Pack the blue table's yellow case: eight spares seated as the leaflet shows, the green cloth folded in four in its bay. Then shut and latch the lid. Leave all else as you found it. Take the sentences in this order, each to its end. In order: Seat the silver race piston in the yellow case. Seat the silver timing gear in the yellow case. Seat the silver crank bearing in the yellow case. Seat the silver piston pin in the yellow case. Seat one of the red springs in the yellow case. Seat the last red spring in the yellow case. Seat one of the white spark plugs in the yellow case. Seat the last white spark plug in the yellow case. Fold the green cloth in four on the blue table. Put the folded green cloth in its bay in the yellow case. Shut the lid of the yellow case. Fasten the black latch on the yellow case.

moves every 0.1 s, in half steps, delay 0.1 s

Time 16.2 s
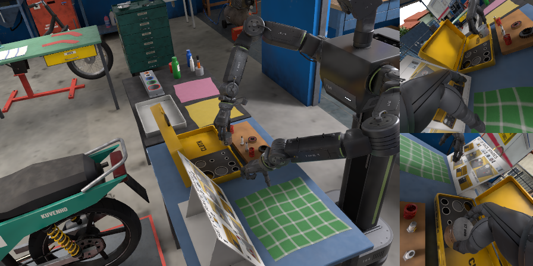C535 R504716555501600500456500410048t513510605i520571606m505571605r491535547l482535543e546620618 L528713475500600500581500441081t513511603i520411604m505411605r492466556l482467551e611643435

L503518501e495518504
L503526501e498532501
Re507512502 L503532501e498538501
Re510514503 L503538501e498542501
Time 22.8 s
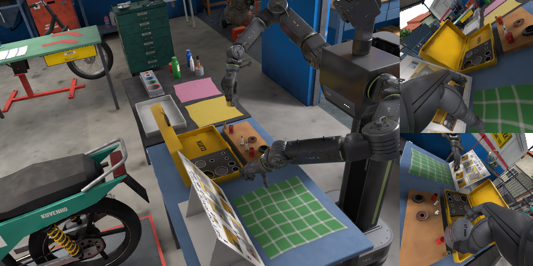C535 R516690595500600499456500410048t513510605i520571606m505571605r491535547l482535543e580615655 L526715475497600501581502441081t513509604i520412605m506412605r492466556l482467551e611648435

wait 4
R503498501
hold
hold
R503496503
R503496508t503528493i498486498r500501500l500501500
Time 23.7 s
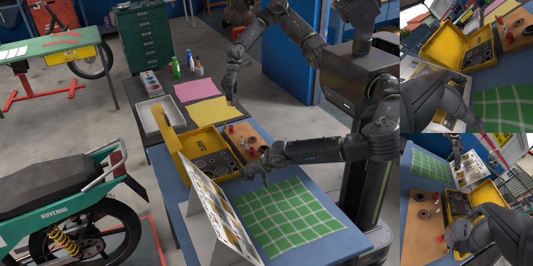C535 R516691596501600500456500410048t513510605i520571606m505571605r491535547l482535543e580615656 L526715475497600501581502441081t513509604i520412605m506412605r492466556l482467551e611648435

R502492516501504502500
R502490529501506502500
R500488542500510500500e524508521
R503486556500514500500e530512525
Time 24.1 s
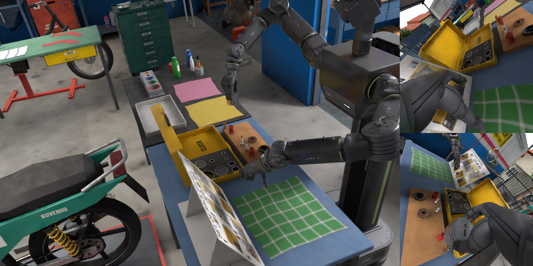C535 R516690599500600500454500411048t515510604i520571605m505571605r491536547l481536543e582615657 L526715475497600501581502441081t513509604i520412605m506412605r492466556l482467551e611648435

R504488566500518500500e539516531
R507492574500520500500e546520535
R513500572500520500500e548534540
R516508564500520500500t500528494m500485498e545550543
